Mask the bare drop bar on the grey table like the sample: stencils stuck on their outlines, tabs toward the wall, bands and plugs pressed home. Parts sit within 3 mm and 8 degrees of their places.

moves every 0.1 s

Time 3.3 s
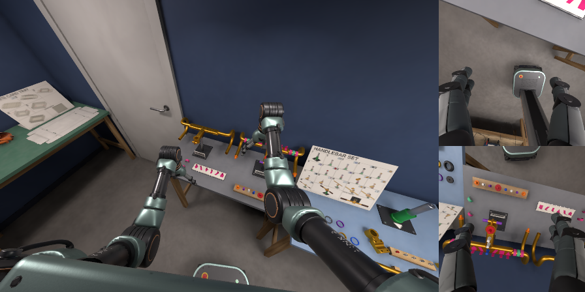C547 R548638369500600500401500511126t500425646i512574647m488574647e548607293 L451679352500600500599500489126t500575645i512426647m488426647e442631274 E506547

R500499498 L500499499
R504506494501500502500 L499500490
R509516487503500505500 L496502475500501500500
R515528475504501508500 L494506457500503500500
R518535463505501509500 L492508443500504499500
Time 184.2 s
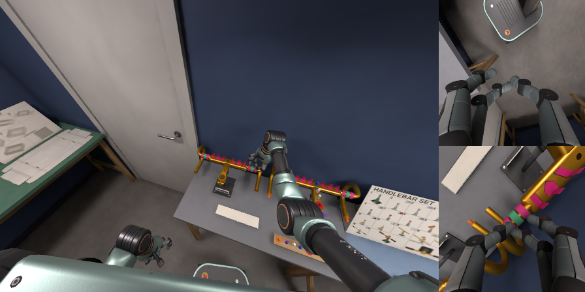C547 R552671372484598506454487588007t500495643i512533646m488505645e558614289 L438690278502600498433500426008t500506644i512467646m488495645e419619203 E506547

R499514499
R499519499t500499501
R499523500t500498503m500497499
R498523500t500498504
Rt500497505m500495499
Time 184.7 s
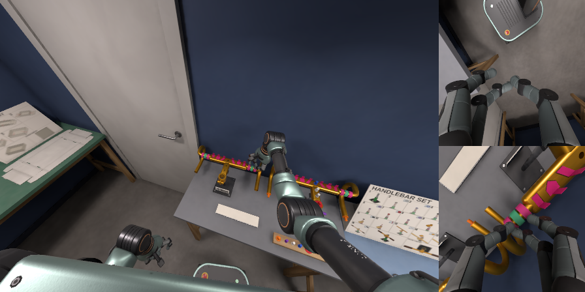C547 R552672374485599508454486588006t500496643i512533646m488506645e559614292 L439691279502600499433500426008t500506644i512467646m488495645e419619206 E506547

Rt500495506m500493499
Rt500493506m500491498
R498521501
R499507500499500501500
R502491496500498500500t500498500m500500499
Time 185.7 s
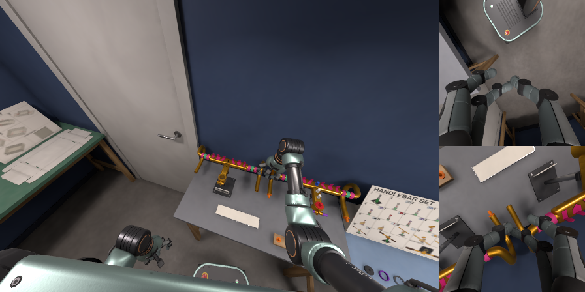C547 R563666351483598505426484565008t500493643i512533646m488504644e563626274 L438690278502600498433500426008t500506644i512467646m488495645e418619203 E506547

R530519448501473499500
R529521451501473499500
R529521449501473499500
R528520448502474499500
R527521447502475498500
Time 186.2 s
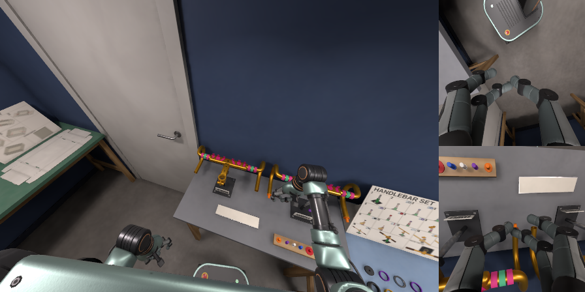C547 R577677324484599501404485524008t500494643i512533646m488504644e578633249 L438690278502600498433500426008t500506644i512467646m488495645e418619202 E506547

R527522448502475498500
R528522448501474498500
R528522449501474498500
R527522450501475498500
R527523449501475498500
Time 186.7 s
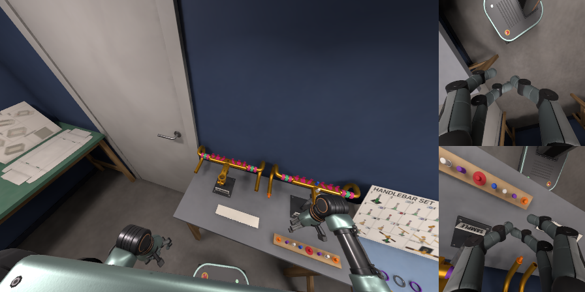C547 R591688299489599497403488479008t500494643i512533646m488504644e595628223 L438690278502600498433500426008t500506644i512467646m488495645e418619203 E506547

R527522449501475498500
R527522448501474498500
R526521451501475498500
R523518457501479498500
R517514467501484499500
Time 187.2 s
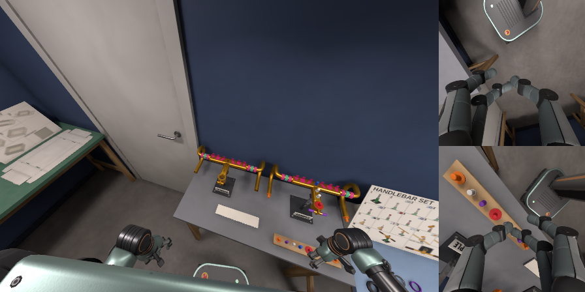C547 R604699275494600495419492441008t500494643i512533646m488504644e609613205 L438690278502600498433500426008t500506644i512467646m488495645e418619203 E506547

R511510477501488499500
R507506485500492499500
R503502494
R501500498500499500500
hold
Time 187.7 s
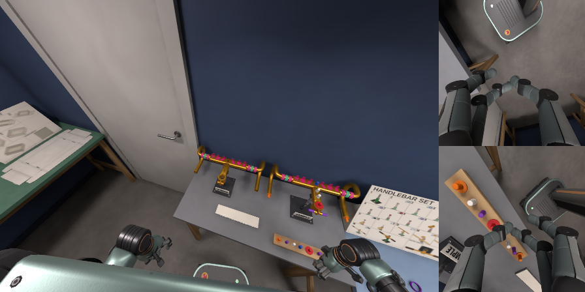C547 R607702269495600495426493433008t500494643i512533646m488504644e613608201 L438690278502600498433500426008t500506644i512467646m488495645e418619203 E506547

hold
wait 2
R499500501
R498500501
hold
hold
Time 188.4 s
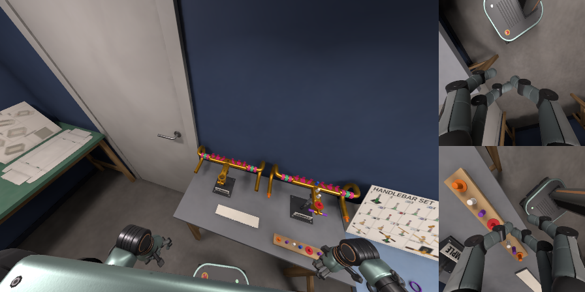C547 R607702269495600495426493433008t500494643i512533646m488504644e612608201 L438690278502600498433500426008t500506644i512467646m488495645e418619203 E506547

hold
B502503499
B509513499
B518527498
B526539498
B529545498
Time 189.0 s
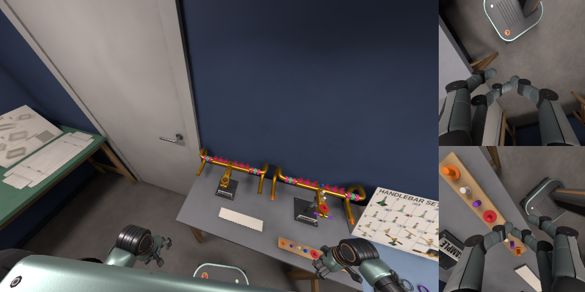C547 R605702271494600496426493433008t500494643i512533646m488504644e609609203 L437690279501600499433500426008t500506644i512467646m488495645e415619205 E506547

B529545498
B525538498
R504501497 B517525498
B507510499
hold
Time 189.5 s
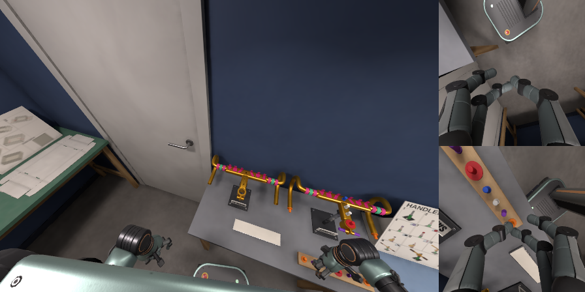C548 R609701268496600495426493433008t500494643i512533646m488504644e615608198 L440691277503600498433500426008t500506644i512467646m488495645e422619200 E506547

hold
hold
hold
hold
hold
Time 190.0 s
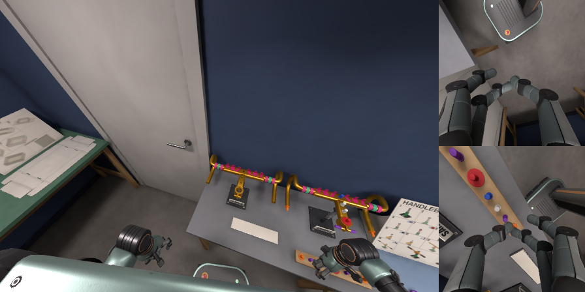C547 R607702270495600495426493433008t500494643i512533646m488504644e612608201 L438690278502600498433500426008t500506644i512467646m488495645e418619203 E506547

hold
hold
hold
hold
E492500
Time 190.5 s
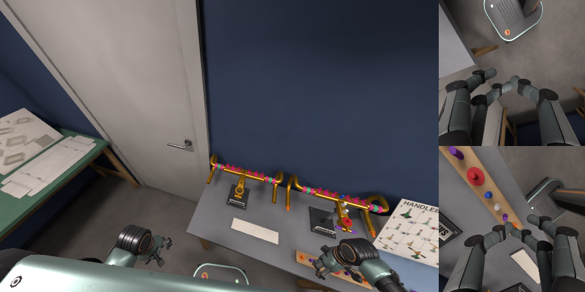C547 R607702270495600495426493433008t500494643i512533646m488504644e612608201 L438690278502600498433500426008t500506644i512467646m488495645e418619203 E506547

E469500
E435500
E402500
E379500
E373500
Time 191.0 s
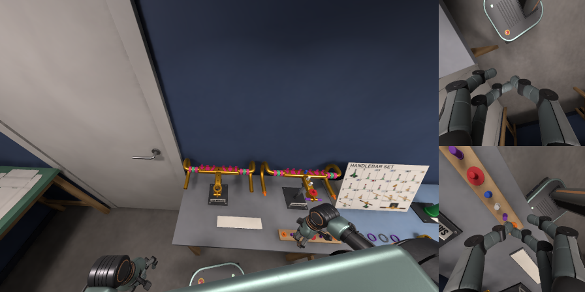C547 R590702302497600494451493413008t500494643i512533646m488504644e617608239 L428690255502600499461500408008t500506644i512467646m488495645e433619178 E487547

E385500
E415500
hold
hold
hold
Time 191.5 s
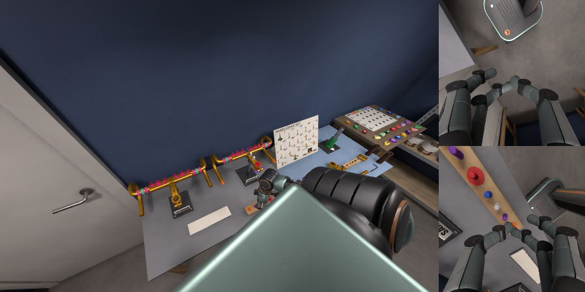C547 R555702333500600493492493401008t500494643i512533646m488504644e605608287 L426690223503600500502500400008t500506644i512467646m488495645e463619155 E463547

hold
hold
hold
hold
R499503503500506500500t500486502i500487500m500515502
R499507507500512500500
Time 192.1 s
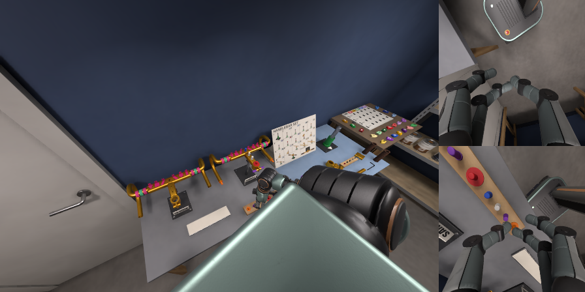C547 R554703334499600493487493401015t500487645i512527646m488511645e604609288 L426690223503600500503500400008t500506644i512467646m488495645e464619155 E462547

R499510509500515500500
R499510509500515500500
R499508507500512500500t500498500
R499504504500508500500
R500501501500504500500
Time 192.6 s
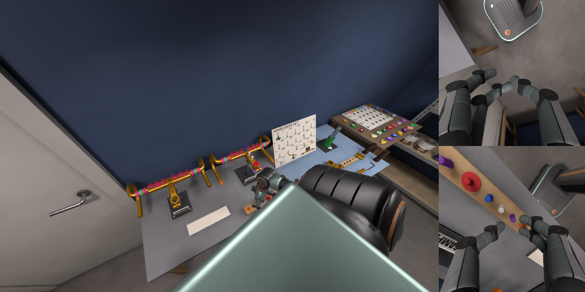C547 R553707338498600493467492406023t500479645i512520646m488519646e601613288 L426690222503600500503500400008t500506644i512467646m488495645e464619154 E462547

R500500500
hold
hold
R498506500
R497513500
R498517500
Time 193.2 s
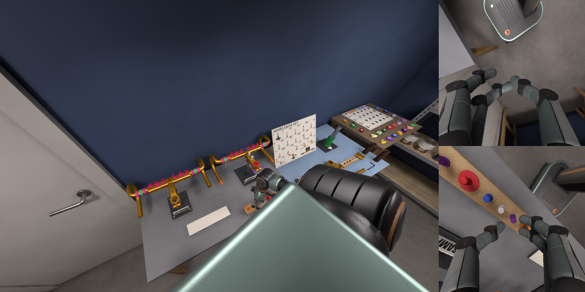C547 R553710338497600493467492406023t500479645i512520646m488519646e598615287 L426690222503600500503500400008t500506644i512467646m488495645e464619155 E462547

R499517500501500500500
R499513500
R500509499
R500504499
hold
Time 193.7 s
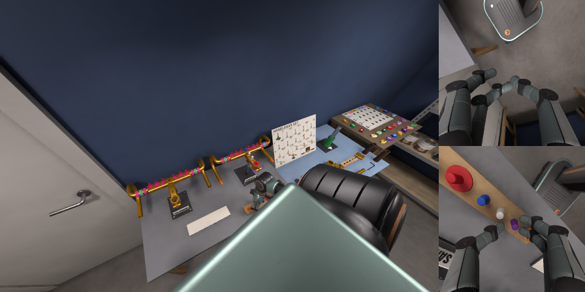C547 R553716338497600494467493406023t500479645i512520646m488519646e594619285 L426690222503600500503500400008t500506644i512467646m488495645e464619155 E462547

hold
R500499500
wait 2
Rt500507501i500495501m500495501
hold
Rt500508500i500495501m500494500
Rt500507499i500493499m500493499
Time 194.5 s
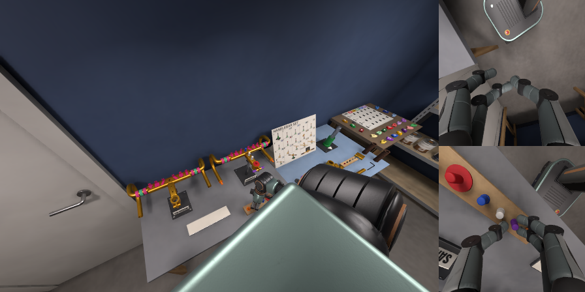C547 R553716338497600494467493406010t500487646i512515647m488514647e594619285 L426690222503600500503500400008t500506644i512467646m488495645e464619155 E462547

Ri500494499
hold
hold
Rt500502500i500498500
Rt500503500i500497500
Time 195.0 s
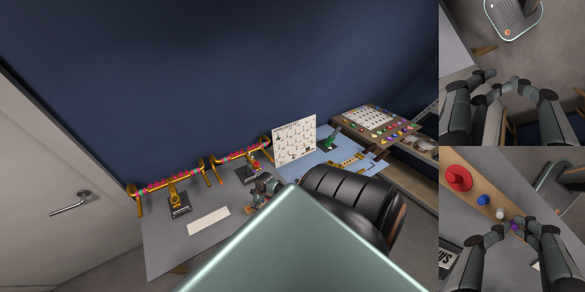C547 R553716338497600494467493406003t500490646i512511647m488510646e594619285 L426690222503600500503500400008t500506644i512467646m488495645e464619155 E462547

Ri500496500
Rt500503500i500495500m500499500
Ri500495499
R500499500t500503499m500498501
R500495500t500502498i500496497m500497500
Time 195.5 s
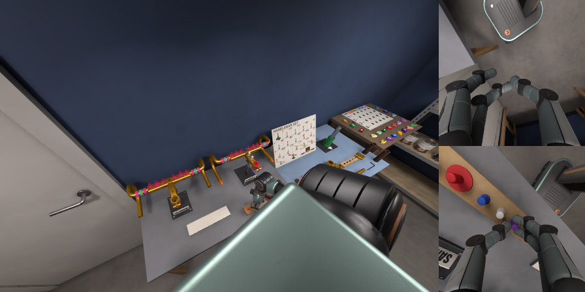C547 R553715338497600494467493406001t500491646i512509648m488510647e594619285 L426690223503600500503500400008t500506644i512467646m488495645e464619155 E462547

R500491499t500502497i500498498
R500488499
R498485499499501500500
R487473499492509501500
R473462499483517503500
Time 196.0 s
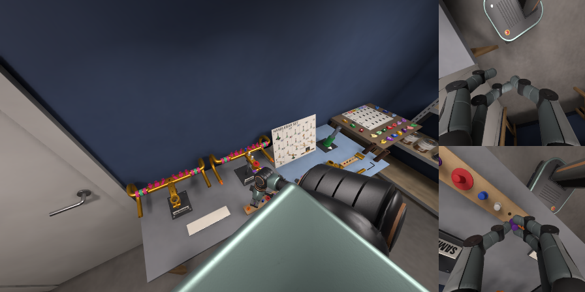C547 R549706338496599487460487409001t500491644i512509646m488509647e597616288 L426690223502600500503500400008t500506644i512467646m488495645e463619155 E462547

R459462498475525504500
R450469497470530505500
R445477495467532505500
R445482495466531505500
R445485494467530505500
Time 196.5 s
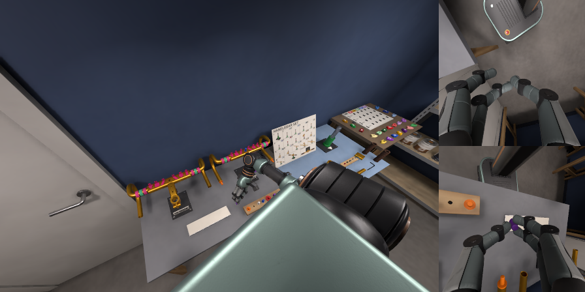C547 R523692334470578446427444461001t500491644i512509646m488509647e583623300 L426690222503600500503500400008t500506644i512467646m488495645e464619154 E462547

R443486493466531505500
R444488492466530504500
R445489492467529504500
R443489492466529504500
R445490492466528504500
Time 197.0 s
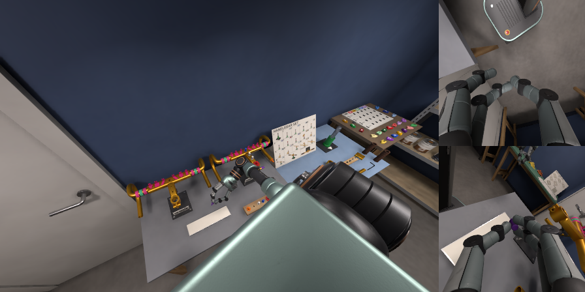C547 R493686331432537436431439538001t500491644i512509646m488509647e564629303 L426690222503600500503500400008t500506644i512467646m488495645e464619154 E462547

R443490491464528505500
R446491491466526505500
R453492492470522504500
R462493493476518503500
R475495495483513502500
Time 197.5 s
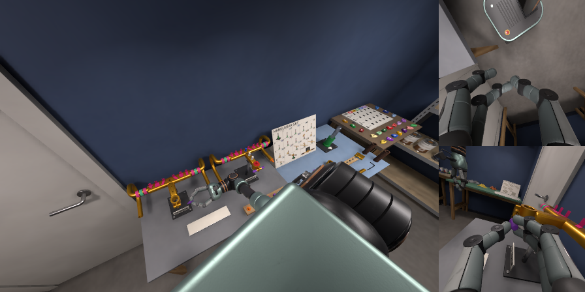C547 R468681328409502458460469586001t500491644i512509646m488509647e552633296 L426690222503600500503500400008t500506644i512467646m488495645e464619155 E462547

R485497497490508501500
R493498499495504501500
hold
hold
hold
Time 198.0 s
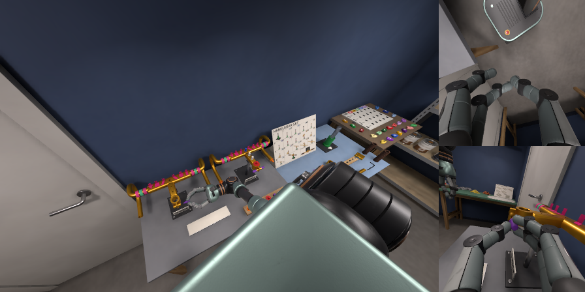C547 R465680328407498463465475590001t500491644i512509646m488509647e550634293 L426690222503600500503500400008t500506644i512467646m488495645e464619154 E462547

R499500498501504499500
R498500497501507499500
R497499495501507499500
R496498496500505500500
R495499496500503500500
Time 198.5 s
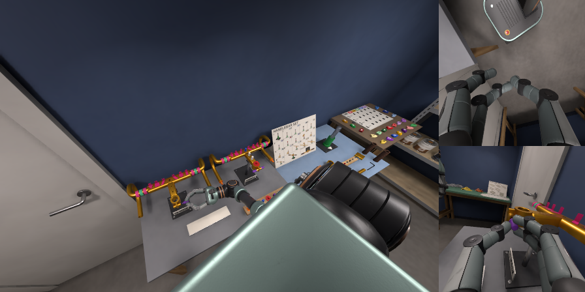C547 R463680327404499472473474593001t500491644i512509646m488509647e553635288 L426690223503600500503500400008t500506644i512467646m488495645e464619155 E462547

R494500497
R494500497
R494500497
R495499497
R496499497
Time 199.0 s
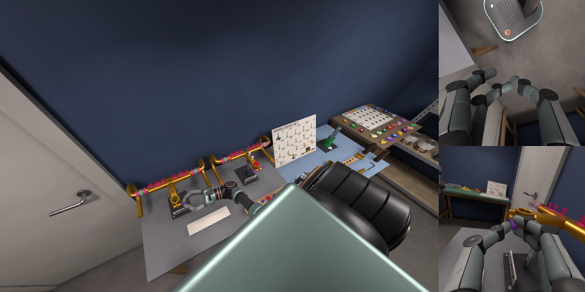C547 R461680325404499472473474593001t500491644i512509646m488509647e551635287 L426690222503600500503500400008t500506644i512467646m488495645e464619155 E462547

R498499498
hold
R499499499
hold
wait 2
Rt500500501i500501500m500501500
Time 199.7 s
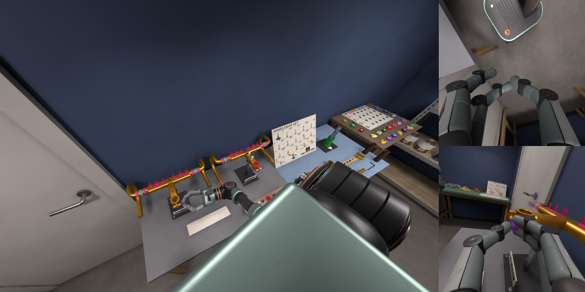C547 R460680325404500472473474593001t500491644i512509646m488509647e551635286 L426690222503600500503500400008t500506644i512467646m488495645e464619155 E462547

R498500498t500499500i500499500m500499500
R497500498t500499500i500501500m500501500
R497499498t500497500i500503500m500503500
Rt500496500i500504500m500505500
Rt500493500i500507500m500509500
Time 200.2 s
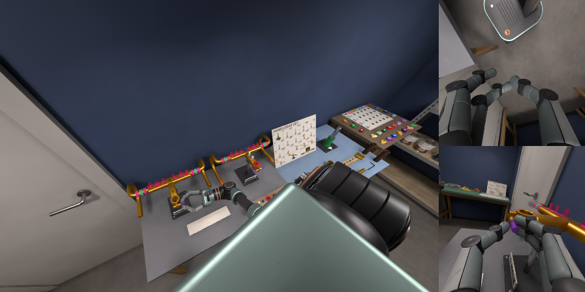C547 R459680325404500472473474593008t500487645i512513646m488513647e550635286 L426690223503600500503500400008t500506644i512467646m488495645e464619155 E462547

R506500502
R511500504m500504499
R514500506t500498500
R512499505t500499501
R509498504501497500500t500499501
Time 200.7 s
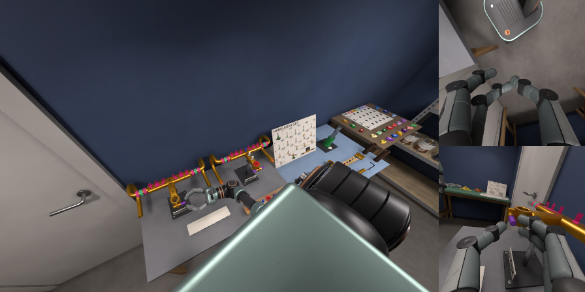C547 R464680327404500472473474593019t500482645i512518646m488518646e553635287 L426690222503600500503500400008t500506644i512467646m488495645e464619154 E462547

R506497504501495500500
R502496504501493500500
R500496502502492501500
R500496501502492501500
R500497501501494500500
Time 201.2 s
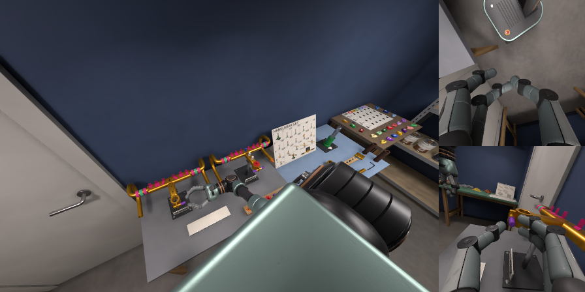C547 R465679328408500460462471588019t500481646i512518646m488518646e551634294 L426690222503600500503500400008t500506644i512467646m488495645e464619154 E462547

R500498501501496500500
R500498500501497500500
hold
hold
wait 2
R501499499t500509499i500502500m500495501
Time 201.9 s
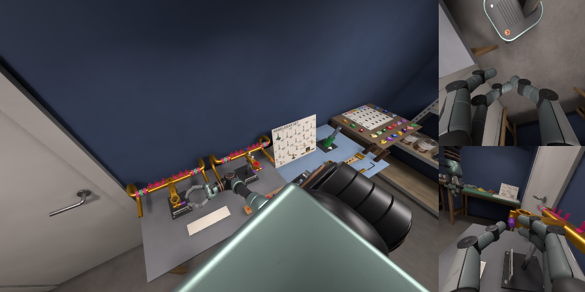C547 R465679328410500457459471586019t500482646i512518646m488518646e549633296 L426690222503600500503500400008t500506644i512467646m488495645e464619154 E462547

Rt500510499m500493499
Rt500510499m500492499
Rt500507499m500491498
Rm500492498
hold
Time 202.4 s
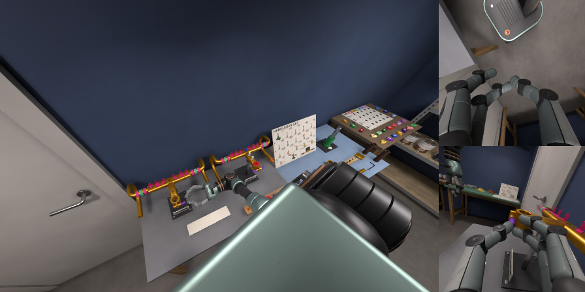C547 R465678328410500457459471586001t500494644i512519647m488506645e549634296 L426690222503600500503500400008t500506644i512467646m488495645e464619154 E462547

hold
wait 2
R499499499
R498499498
R496499496
R494499495
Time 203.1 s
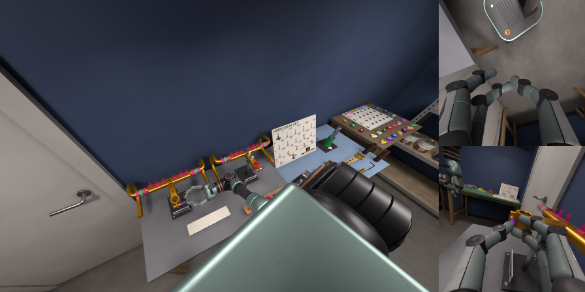C547 R464678327410500457459471586001t500494644i512519647m488505644e549634295 L426690222503600500503500400008t500506644i512467646m488495645e464619154 E462547

R491499495
R489499494
R485499491m500500501
R482499490t500501499m500501503
R482499490m500501504
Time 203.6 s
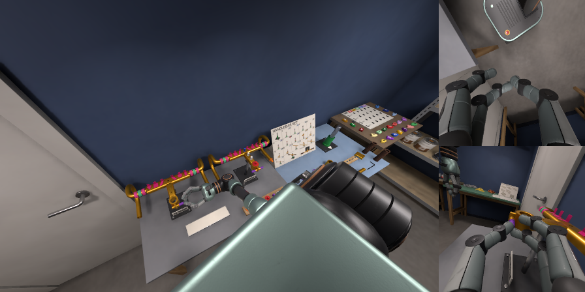C547 R460678326410500457459471586001t500494643i512519647m488504642e545634294 L425690222502600500503500400008t500506644i512467646m488495645e461619153 E462547

Rm500500504
Rt500502500m500499504
R483500489t500503500m500499504
R485500490m500499503
R497500496t500501500m500500501
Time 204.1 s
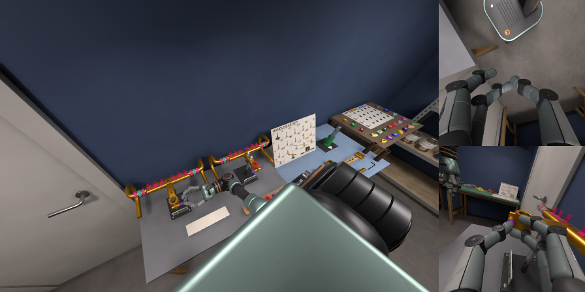C547 R460678326410501457459470586001t500493644i512519647m488503643e545634293 L425690222502600500503500400008t500506644i512467646m488495645e460619153 E462547

R512501504500500499500t500499500i500501500m500501500
R532504510501502492500t500497499i500503500m500502499
R552507514503503485500t500489500i500507500m500511500
R562512511504505477500t500488501i500504500m500513502
R562515507505506472500i500501500m500512503
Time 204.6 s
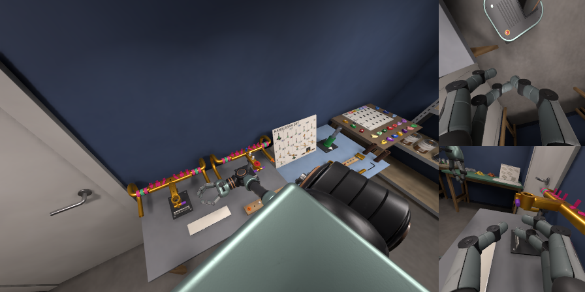C547 R483683332411525462457478587019t500483644i512524647m488513644e565632293 L427690222503600500503500400008t500506644i512467646m488495645e464619154 E462547

R560517502506507467500t500495501i500496500m500507502
R555517500507508466500i500495500m500504502
R552518498507509465500m500503501
R551519497508510465500
R552520497508511466500
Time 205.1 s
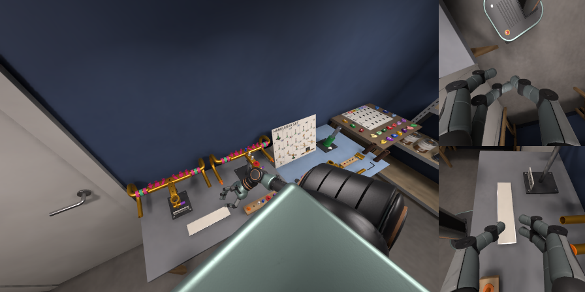C547 R512694333439577481461492592022t500480645i512520647m488519647e592620287 L426690223503600500503500400008t500506644i512467646m488495645e464619155 E462547

R554521497509511466500
R555521498509512466500
R552520498510512468500
R546517497509511472500
R535514497507509478500
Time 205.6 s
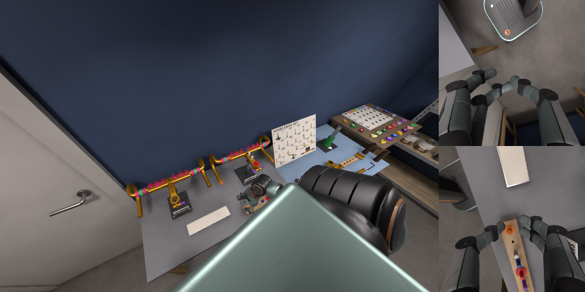C547 R538704332485599502477494597022t500480645i512519647m488520647e599616279 L426690223503600500503500400008t500506644i512467646m488495645e464619155 E462547

R525510498505507483500
R516506499504505489500
R508502500502502494500
hold
R500500500
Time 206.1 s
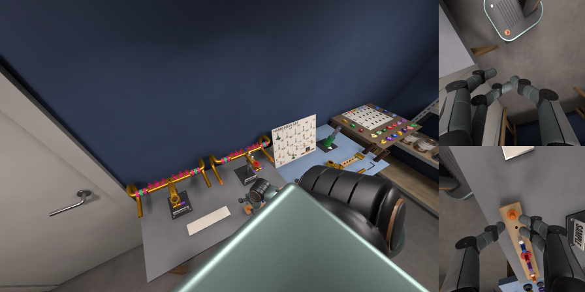C547 R545707331499600507481493598022t500480645i512519647m488520647e596618275 L426690223503600500503500400008t500506644i512467646m488495645e464619155 E462547

hold
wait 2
R499507499
R499514499
R499517499
R499517499
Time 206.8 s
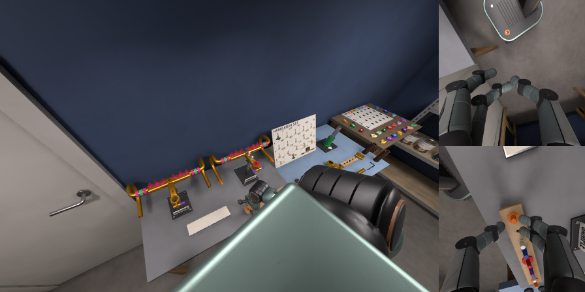C547 R544711331499600507481493598022t500480645i512519647m488520647e593621273 L426690223503600500503500400008t500506644i512467646m488495645e464619155 E462547

R500514500
R500509500
hold
hold
hold
R500500500t500507501i500494501m500494501
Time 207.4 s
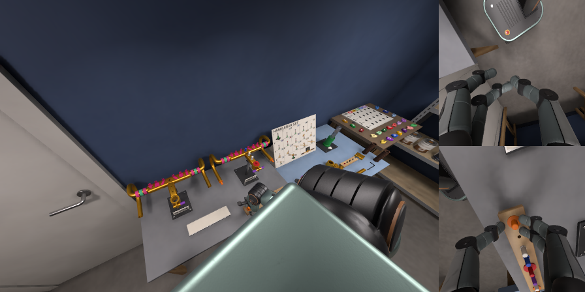C547 R544716331499600507481493598022t500480645i512519647m488520647e590623272 L426690223503600500503500400008t500506644i512467646m488495645e464619155 E462547

hold
Rt500508500i500494500m500494500
Rt500506499i500494499m500493499
Rm500495499
hold
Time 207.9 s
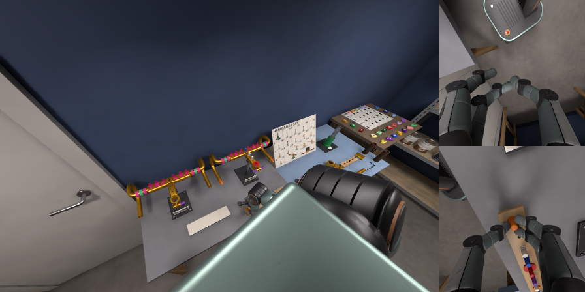C547 R544716331499600507481493598004t500490645i512512647m488511647e590623272 L426690223503600500503500400008t500506644i512467646m488495645e464619155 E462547

Rt500501500
Rt500502501i500498500
Rt500503501i500497500
Rt500504500i500495499
Rt500504499
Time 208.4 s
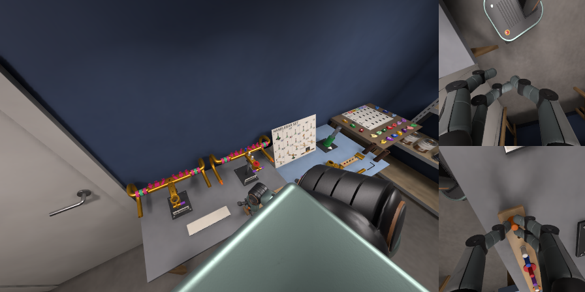C547 R544716331499600507481493598002t500491646i512510647m488510647e590623272 L426690223503600500503500400008t500506644i512467646m488495645e464619155 E462547

Rt500503498i500494498m500499500
R500498500t500503497i500495497m500498500
R500494500t500502496
R500489500t500502496i500496497m500497499
R500485499
